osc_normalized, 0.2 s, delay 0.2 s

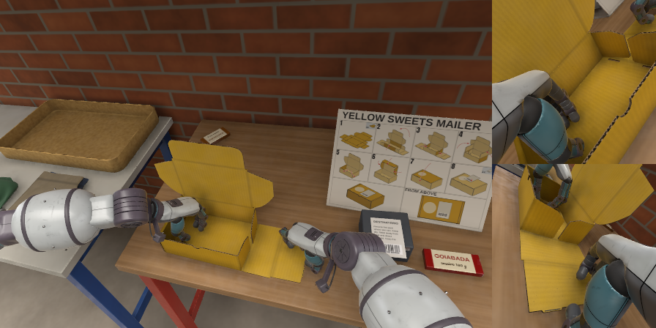R 704 -269 6, 12 15 -98, 57 80 20, 27, tips 22 25 134, 25 91 135, 9 54 93. L 705 57 23, 1 1 -100, -90 44 -1, 27, tips 20 -34 152, 29 -82 154, 6 -82 154. Base. Camera 239 -356 835, 66 28 -69, 28 -95 -12

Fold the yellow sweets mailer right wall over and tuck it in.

[0.001, 0.000, 0.028, 0.017, -0.010, -0.008, 0.56, 0.003, 0.006, -0.006, 0.000, 0.000, 0.000, 0.000, 0.000, 0.000, 0.000, 0.000, 0.000, 0.000, 0.000, 0.000, 0.56, 0.000, 0.000, 0.000, 0.000, 0.000, 0.000, 0.000, 0.000, 0.000, 0.000, 0.000, 0.000]
